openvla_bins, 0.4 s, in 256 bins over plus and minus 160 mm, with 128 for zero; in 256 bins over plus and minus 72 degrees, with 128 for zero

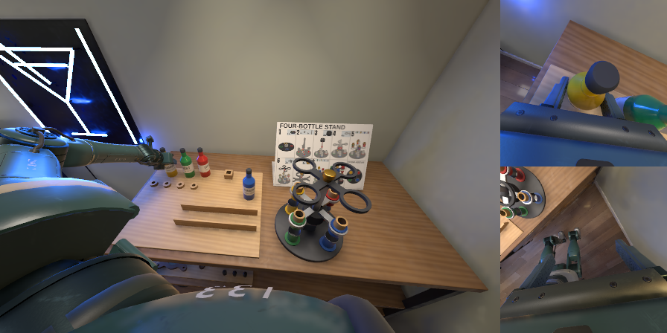R 380 90 103, 2 77 64, 87 31 -39, 110. L -403 -19 822, -6 12 99, 99 -8 7, 54. Base. Head 30 40. Camera 596, 0 -77 -64

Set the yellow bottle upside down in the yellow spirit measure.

126 124 129 129 127 130 255 129 123 124 128 128 128 98 128 128 128 128 128
